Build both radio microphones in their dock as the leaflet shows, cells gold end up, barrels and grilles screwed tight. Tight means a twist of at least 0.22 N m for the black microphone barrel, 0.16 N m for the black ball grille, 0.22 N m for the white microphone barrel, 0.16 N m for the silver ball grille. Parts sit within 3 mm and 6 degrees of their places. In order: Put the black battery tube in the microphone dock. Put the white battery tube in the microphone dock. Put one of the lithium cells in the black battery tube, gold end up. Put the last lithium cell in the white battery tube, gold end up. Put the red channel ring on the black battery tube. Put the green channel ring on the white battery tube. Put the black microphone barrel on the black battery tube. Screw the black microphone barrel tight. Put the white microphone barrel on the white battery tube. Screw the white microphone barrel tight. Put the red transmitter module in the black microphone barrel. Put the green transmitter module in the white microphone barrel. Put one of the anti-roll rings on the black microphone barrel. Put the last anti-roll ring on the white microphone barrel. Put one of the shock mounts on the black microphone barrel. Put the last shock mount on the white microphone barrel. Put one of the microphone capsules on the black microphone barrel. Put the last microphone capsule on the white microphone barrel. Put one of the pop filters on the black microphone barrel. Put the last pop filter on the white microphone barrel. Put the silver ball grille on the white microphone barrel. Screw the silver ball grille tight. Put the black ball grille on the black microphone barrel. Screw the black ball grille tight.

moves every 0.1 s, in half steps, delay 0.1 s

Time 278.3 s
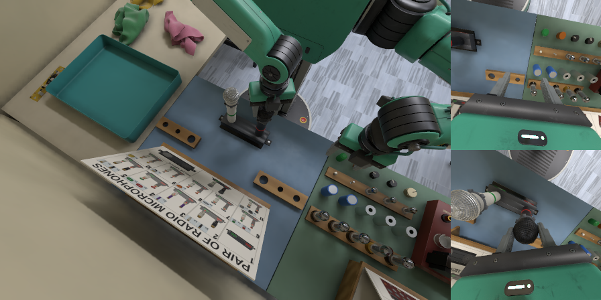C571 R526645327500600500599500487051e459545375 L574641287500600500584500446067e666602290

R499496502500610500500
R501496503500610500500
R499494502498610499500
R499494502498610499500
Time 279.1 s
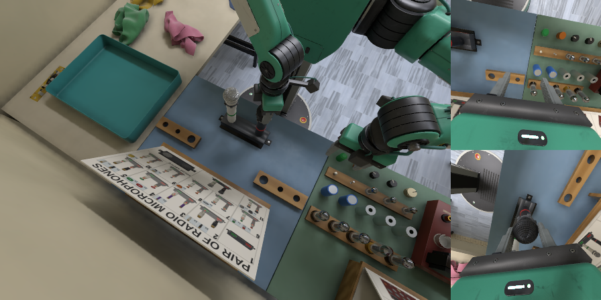C571 R526644327500600500480500402051e484527383 L574641287500600500584500446067e666602290

R498496504500546500500
R498498504500522500500
hold
R499498502500502500504
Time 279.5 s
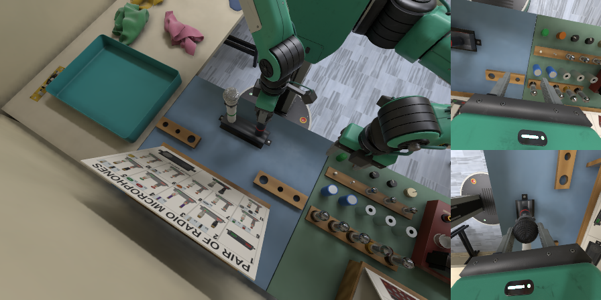C571 R526644327500600500460500409050e488525384 L574641287500600500584500446067e666602290

hold
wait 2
R500498504500526500500
R500498504498548499500
R500496504498538499500
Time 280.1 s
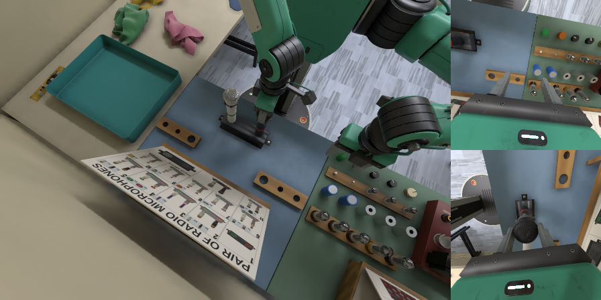C571 R526645327500600500445500417050e491524384 L574641287500600500584500446067e666602290

hold
R497498501500504500504
hold
R498498504
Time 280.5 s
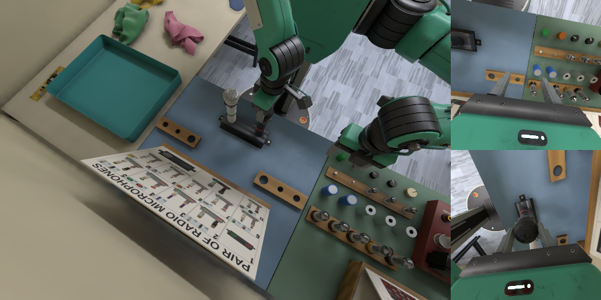C571 R526644327500600500440500420050e492524385 L574641287500600500584500446067e666602290

hold
hold
R499498502500502500517
hold
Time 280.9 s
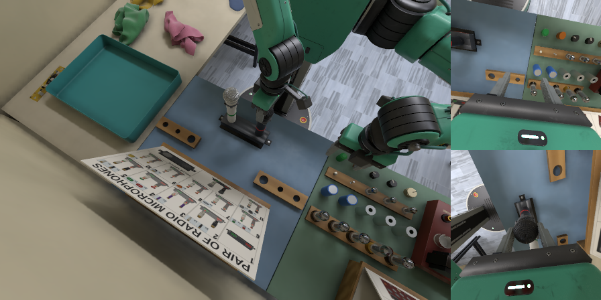C571 R526644327500600500440500420060e492524385 L574641287499600500584500446067e666602290

hold
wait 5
R498496504
R500480504
R498464504
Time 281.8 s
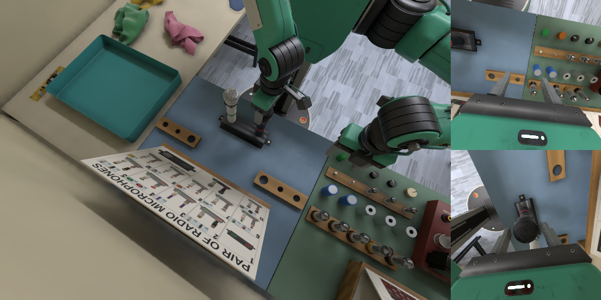C571 R526644327500600500439500421067e492523386 L574641287499600500584500446067e666602290

R495448507500496500500
R486440512500490500500
R461454520500480500500
R438476533500470500500
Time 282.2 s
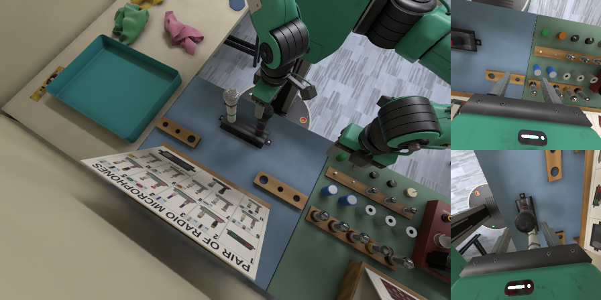C571 R522632329500600500446500416067e486520393 L575641287499600500584500446067e666602290

R425492538500464500500
R423496539502462501500
R422498541502462501500e399524533
R424500542500462500500e377540535
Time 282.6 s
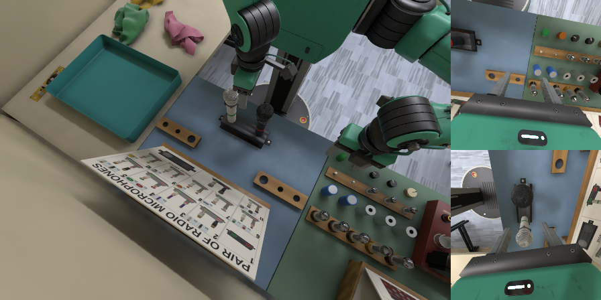C571 R508631335500600500468501405067e467522402 L574641287499600500584500446067e666602290

R422502541500462500500e373554540
R422502541501462503500e382562544
R423504539501462503500e404556548
R427506539500464500500e415556551
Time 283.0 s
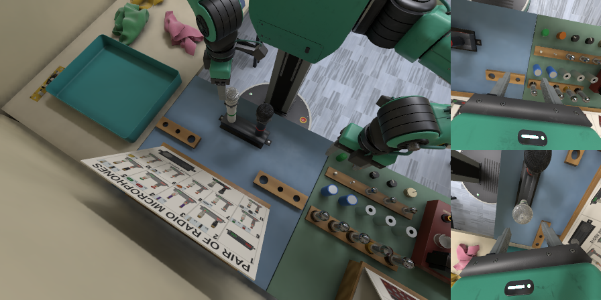C571 R489632344500600500500500400067e442533412 L574641287500600500584500446067e666602290

R440508533500470500500e425558544
R452510525499476502500e446546531
R470510515501484503500
R485510511502490501500
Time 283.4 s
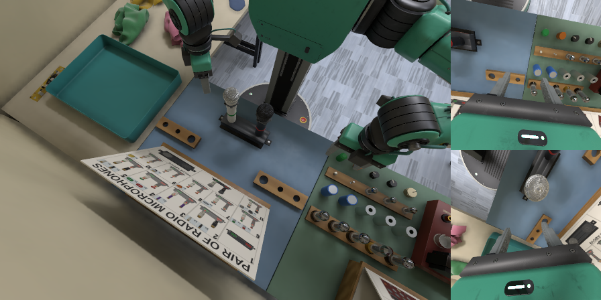C571 R479634349500600500518500402067e430542420 L574641287500600500584500446067e666602290

R495506507
R498502504500498500500
hold
hold
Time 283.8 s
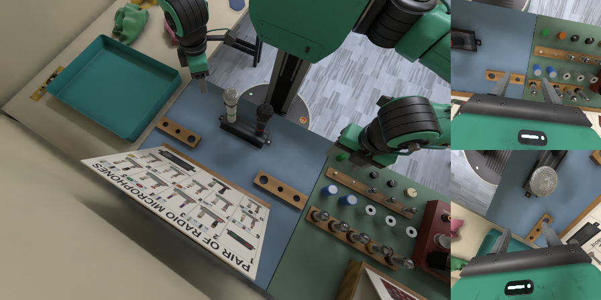C571 R478635350500600500521500402067e429543421 L574641287500600500584500446067e666602290

hold
hold
R501500503
hold
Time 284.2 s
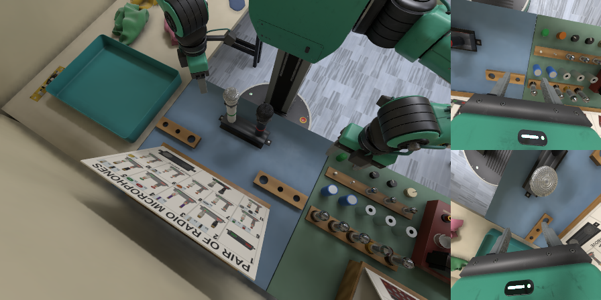C571 R478635350500600500521500402067e429543421 L574641287500600500584500446067e666602290

hold
R501498503
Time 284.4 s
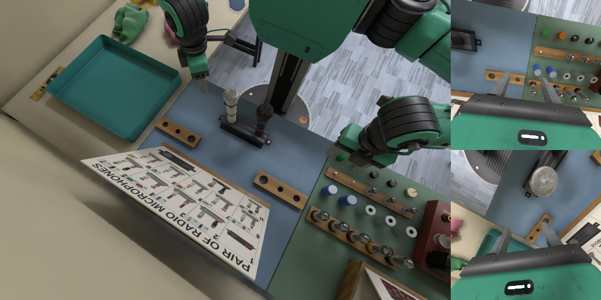C571 R478635350500600500521500402067e429543421 L574641287500600500584500446067e666602290

hold
hold
hold
hold
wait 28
done
